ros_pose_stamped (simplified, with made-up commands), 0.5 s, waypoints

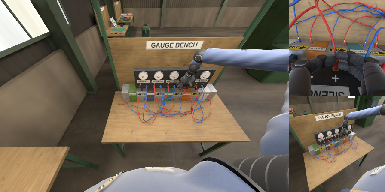R 777 -489 233, 18 -2 -98, 12 99 0, 1, tips 0 -13 160, 15 7 158, -15 14 161. Base. Camera 131 -20 884, 67 -9 -73, -14 -99 0
pose: {position: {x: 0.7769, y: -0.4887, z: 0.2329}, orientation: {x: 0.062, y: 0.994, z: -0.004, w: 0.089}}
gripper: {position: 0.0007}
thumb: {thumb_x: 0.0000, thumb_y: -0.0130, thumb_z: 0.1595}
index: {index_x: 0.0152, index_y: 0.0067, index_z: 0.1584}
middle: {middle_x: -0.0152, middle_y: 0.0135, middle_z: 0.1611}
base: {forward: 0.0000, left: 0.0000, turn_left: 0.000}

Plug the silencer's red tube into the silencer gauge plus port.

pose: {position: {x: 0.7868, y: -0.4901, z: 0.2329}, orientation: {x: 0.068, y: 0.994, z: -0.005, w: 0.091}}
gripper: {position: 0.0000}
thumb: {thumb_x: 0.0000, thumb_y: 0.0083, thumb_z: 0.1435}
index: {index_x: 0.0152, index_y: -0.0052, index_z: 0.1503}
middle: {middle_x: -0.0152, middle_y: -0.0071, middle_z: 0.1491}
base: {forward: 0.0001, left: -0.0001, turn_left: 0.000}
